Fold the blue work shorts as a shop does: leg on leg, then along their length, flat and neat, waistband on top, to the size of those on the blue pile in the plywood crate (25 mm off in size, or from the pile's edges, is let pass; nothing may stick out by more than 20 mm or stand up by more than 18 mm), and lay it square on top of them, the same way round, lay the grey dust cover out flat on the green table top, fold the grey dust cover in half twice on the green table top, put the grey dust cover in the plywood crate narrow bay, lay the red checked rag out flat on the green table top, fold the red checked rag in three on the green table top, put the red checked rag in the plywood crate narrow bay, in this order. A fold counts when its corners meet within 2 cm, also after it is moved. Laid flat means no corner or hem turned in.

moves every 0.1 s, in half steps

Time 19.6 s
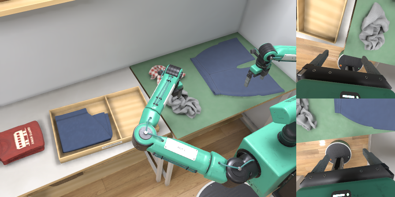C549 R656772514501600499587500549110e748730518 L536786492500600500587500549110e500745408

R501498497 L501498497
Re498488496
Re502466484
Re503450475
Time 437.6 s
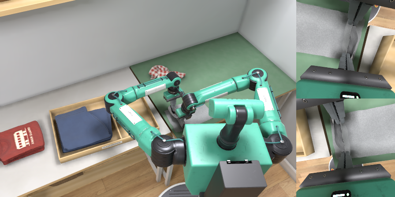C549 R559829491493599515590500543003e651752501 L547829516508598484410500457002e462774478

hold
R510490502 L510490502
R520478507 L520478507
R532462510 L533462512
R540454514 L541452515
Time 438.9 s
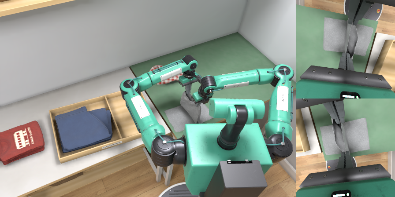C549 R581805501492598515590500543003e677739494 L569805526508598484410500457002e484762491

R552452522 L550452522
R556450525 L555450523
R561448527 L560448525e568464517
R566446529e557482466 L566446529
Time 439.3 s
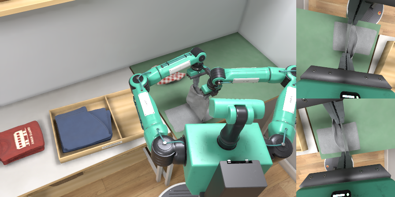C549 R593795507492599515590500543003e689735488 L581795531508598484410500457002e497756495

R567446531e555480464 L567446531
R566448529 L566448529
R561452527 L561452527
R554458525 L555458523
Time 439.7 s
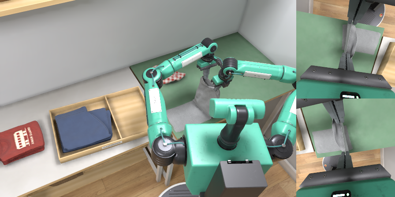C549 R607784513492599515590501543003e700732481 L594784538508598484410500457002e514749498

R543464519 L543466519
R531474513 L532476515
R516500506 L516500506
R503528501501500497500 L500526500
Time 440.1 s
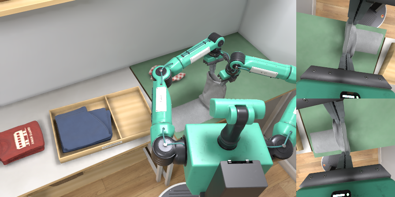C549 R614780517492598515590501543003e705732477 L602780542508598484410500457002e524746498

R490548496503500497500 L489548494501500497500
R482556492502500495500 L484556492502500495500e467534503
R475556487504500494500 L475556487504500494500e453534502
R467554483504500494500 L467552483503500492500
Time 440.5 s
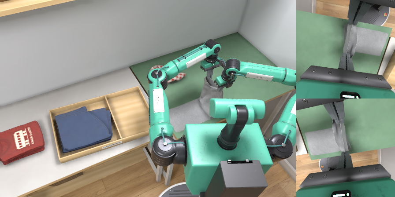C549 R612790516495599516590498543003e703736480 L600790541510598485410502457002e517752498

R459548478503500492500 L459548478503500492500
R453548476503500492500e448502532 L453546476503500492500
R448544474503500492500e445504534 L448544474503500492500
R445542473504500494500e438508534 L445544473501500493500
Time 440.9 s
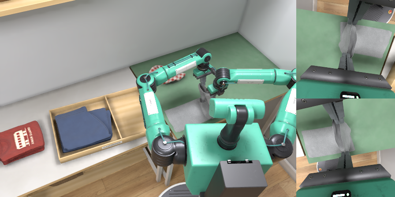C549 R602802511500598519590491543003e693737487 L590802536516598488410509457002e502760497

R442542470504500494500 L443542472503500492500
R442542470503500492500 L443542472503500492500
R443542472503500492500 L443540472503500492500e429526475
R445542473503500492500 L445540473503500492500
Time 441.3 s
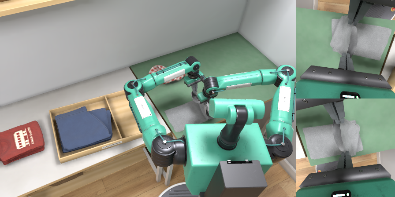C549 R590811506506597522589485543003e678739494 L578811530521597491411515457002e486767492

R450540473504500494500 L451540475503500492500
R453540474505500491500 L453540476503500492500
R453540476505500491500 L453538476503500492500
R453540474505500491500 L451538475503500492500
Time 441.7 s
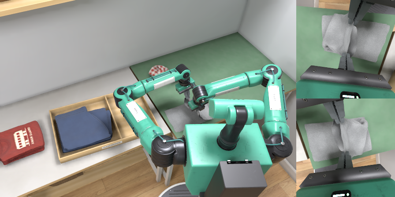C549 R580820501512596525588479542003e662742498 L568819526526596493412521458002e473773485

R453538474505500491500 L451538475505500491500
R451538475505500491500 L451538475504500490500
R451538475503498492500 L451538475504500490500
R453538474503498492500 L453538474503500492500
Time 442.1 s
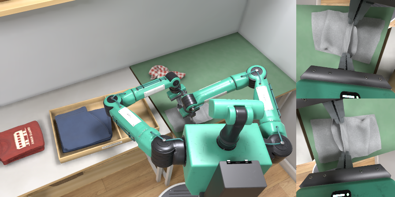C549 R570828496518594528586472542003e646747500 L557828521533594496414529459002e460779475

R453538474505500491500 L453538474503500492500
R453536474505500491500 L453536476505500491500e451512449
R456532477505500491500 L456532477505500491500
R463528479503500492500 L464528480505500491500
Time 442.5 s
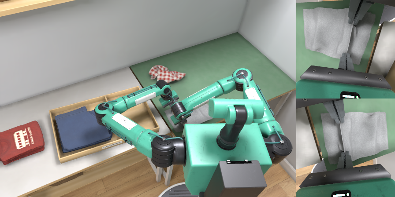C549 R560836491524592531584465541003e629752499 L547836516539592499416535460002e450782464

R473522483504500494500 L474522485503500492500
R483514490503500497500 L483514490502500495500
R493506494 L491506493
hold
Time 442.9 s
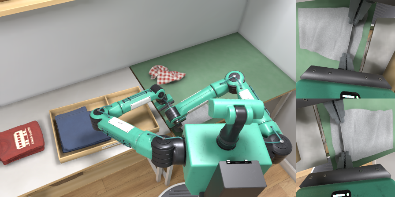C549 R555840489527591532583461540003e622754498 L543840513542591501417539460002e445783459

R501498497500500500500
R501498497
hold
R501500497501500497500 L498500496
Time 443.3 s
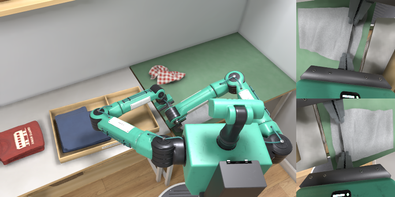C549 R555840489527591532583461540003e622754498 L543840513542591501417539460002e445783459

R501504497502500495500 L496502495501500497500
R500506496 L493504494
R500506496503500497500 L493504494501500497500
R501502497
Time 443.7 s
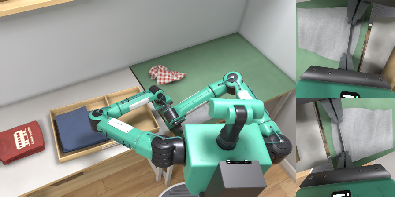C549 R555841488529590533582459540003e619755497 L541840513543590501417540460002e444783457

hold
hold
hold
hold
R501498497500500500512 L500498500500500500512
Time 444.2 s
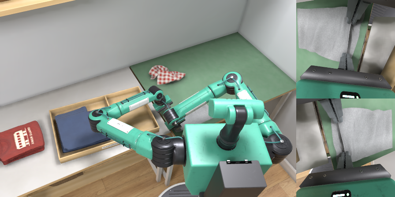C549 R555841488530589534582458539003e619755497 L541841513544590501418541460003e444784456

hold
L501498497
hold
L501498497
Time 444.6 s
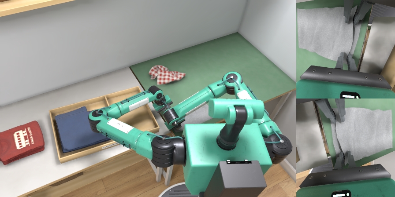C549 R555841488530589534582458539015e619755497 L541841513544590501418541460014e444784456

L501496497
R501498497 L499496498
R499496498 L499496498
R494496496 L496496495
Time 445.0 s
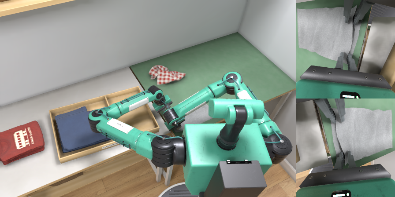C549 R554841488530589534582458539015e619755497 L541840512544590501418541460014e443783456

R488496492 L491494493
R482496488 L483492490
R477492486 L478488488
R477484486 L479480487
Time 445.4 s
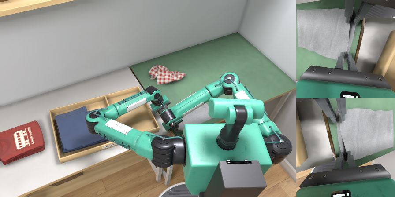C549 R550840486530589534582458539015e615755496 L536839511544590501418541460014e441782453

R479472487 L485470489
R487468490498500505506 L491468495498500505507
R496472495493500514500 L497472497495500513500
R504476498489500522510 L503476503491500521507
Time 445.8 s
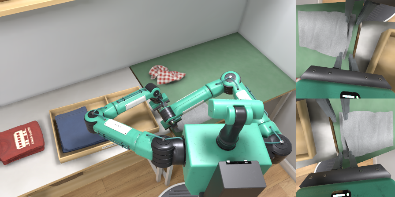C549 R547834484524592531584464541028e615753496 L534833510539592499416535459028e440779453

R511480500488500524500 L508480508490500524500
R515484500490500524506 L511482511489500522506
R517488499491500521500 L511486511491500519500
R517490499492500516500 L513490510494500516500
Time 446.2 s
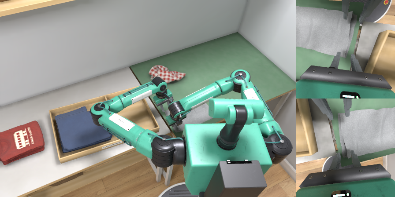C549 R550831485509597524588481543034e628753499 L536830512525597492412519457034e446777462

R518494501494500511500 L512494508495500513500
R512496502497500508500 L509496505497500508500e521490524
R506498500
R501498497500500500503 L502498499501500502503
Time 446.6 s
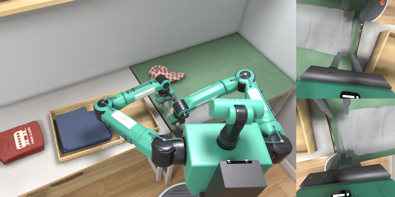C549 R552831485505597522589486543035e635754500 L537829514520597490411514457034e450775467

R501498497500500500500
hold
hold
hold
hold
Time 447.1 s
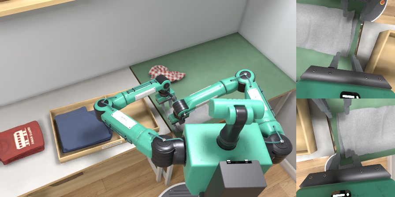C549 R552831485505598522589486543037e635754500 L538830514520598490411514457037e450775467

hold
hold
R515504500495500504486
R529508503490500508473
R535512505487500510500
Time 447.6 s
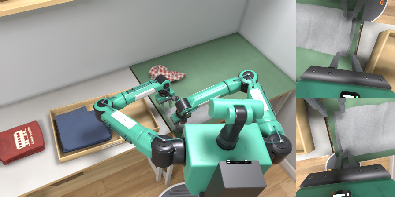C549 R556832486501598517590491543010e640755501 L538830513520598490411514457037e450775467

R529514503487500510484
R522520502488500507500
R515522500489500505500
R512528502489500500500
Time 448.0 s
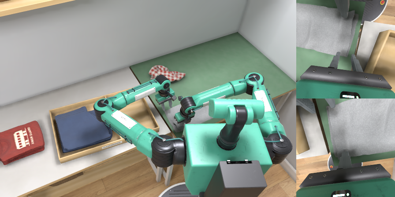C549 R559836486497600508590499544000e649760501 L538830513520598490411514457037e450775467

R508530499490500498500
R500526494492502497500
R489514489
R480506484497500499500
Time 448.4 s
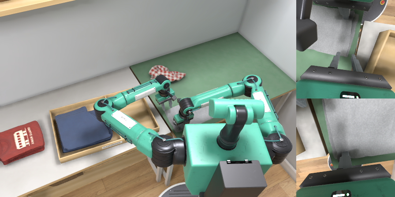C549 R558841485499600504590500543000e648764501 L538830514520598490411514457037e450775467

R476502484
R483504490
R494508496
R502512499
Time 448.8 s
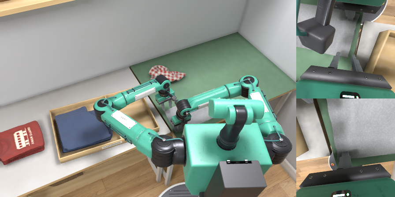C549 R555843484499600503590500543000e644766501 L538830513520598490411514457037e450775467

R504510498
R504508498
hold
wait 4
R502500499
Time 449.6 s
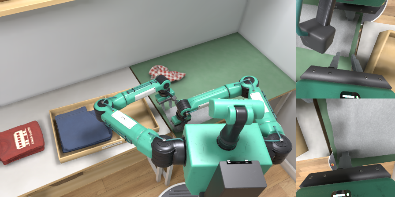C549 R555843484499600503590500543000e644766501 L538830513520598490411514457037e450775467

R502492499503500501500
R500478500506500504500
R499466503510500504536
R492458506513500505500
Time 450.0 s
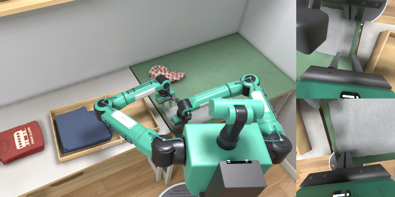C549 R555838484496600508590500543015e645763501 L538830513520598490411514457037e450775467

R486458508513500505500
R488464507511500506500
R492476506509500505500
R496488502
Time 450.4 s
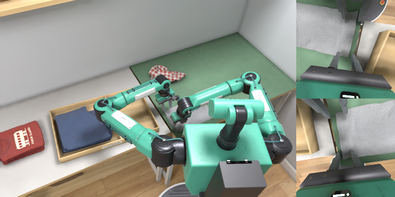C549 R552832486493599515590500543036e644759501 L538830513520598490411514457037e450775467

R498494501503500501500
hold
hold
R501500491495500498464
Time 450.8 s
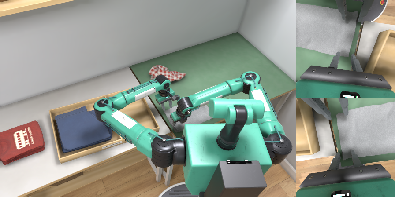C549 R552832486493598516590500543036e644758501 L538830514520598490411514457037e450775467

R499504483490500496500
R499508477487500495500
R501514476487500495500
R502518478489500494500
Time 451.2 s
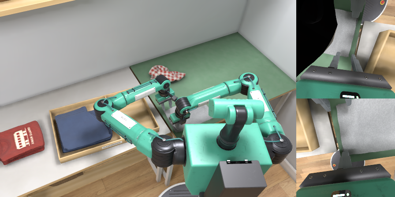C549 R552834482497600506590500543000e642760501 L538830513520598490411514457037e450775467

R503520486491500495500
R504522494
R506524498
R506522500
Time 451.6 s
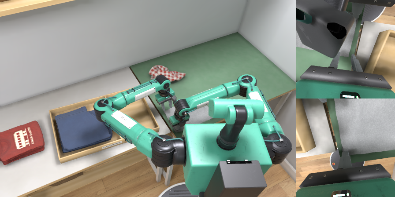C549 R552839481499600503590500543000e641764501 L538830514520598490411514457037e450775467

R507520501
R508518503
R510516502
R507512501
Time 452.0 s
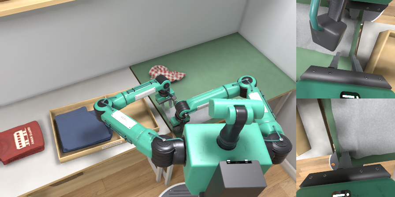C549 R553843482498600503590500543000e642766501 L538830514520598490411514457037e450775467

R504510498
hold
hold
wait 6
R504500498
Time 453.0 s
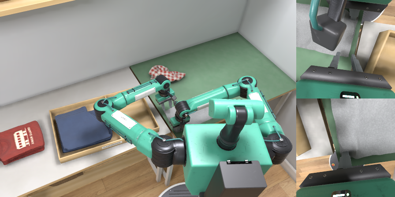C549 R553843482498600504590500543000e642766501 L538830513520598490411514457037e450775467

R504492498
R501478502505500502500
R498464505510500504536
R496458510513500505500
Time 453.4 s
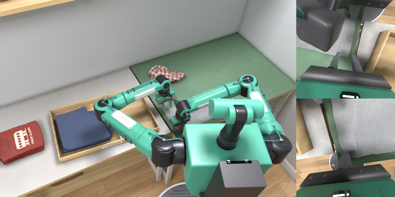C549 R553839483497600507590500543001e642764501 L538830514520598490411514457037e450775467

R494458516511500506500
R494466516511500506500
R496474512509500505500
R498486505506500504500
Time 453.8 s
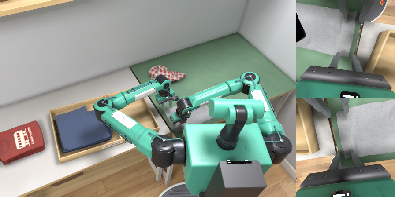C549 R552833485493599514590500543036e643759501 L538829514520598490411514457037e450775467

hold
hold
R506498500500506500500 L506498500
R513496501498514501500 L512496504
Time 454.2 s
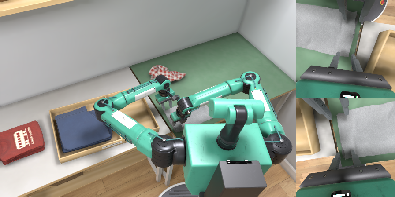C549 R552832486492598516591500542036e643758501 L538830514520598490411514457037e450775467

R521494504497526503500 L518496508499500503500
R526492506496534506500 L524496512
R529492507496536506500 L527496513499500503500
R529492507495538504500 L527496513499500503500
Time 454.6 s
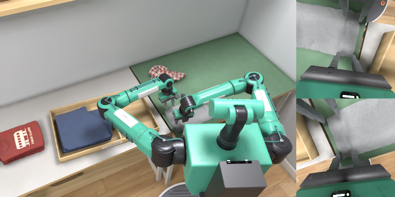C549 R557830488493599515598504521036e649759501 L542829516518598489411512457037e455775471

R526492506497538503500 L526496511499500503500
R526494506498538505500 L526496511500500504500
R529494507496538506500 L528496510500500504500
R529494507496538506500 L528496510499500503500
